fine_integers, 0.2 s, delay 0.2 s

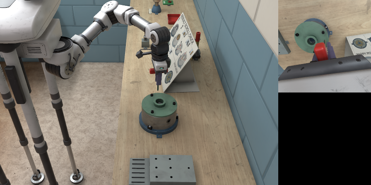R 670 -20 189, 0 1 -100, -15 99 1, 17. Base. Camera 610 -1055 957, -2 78 -63, 100 2 0
67010,-2028,18910,-2353,31300,116,1699,0,0,0

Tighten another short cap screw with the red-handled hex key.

64533,-2379,17614,-11732,29106,101,14,-2,0,0
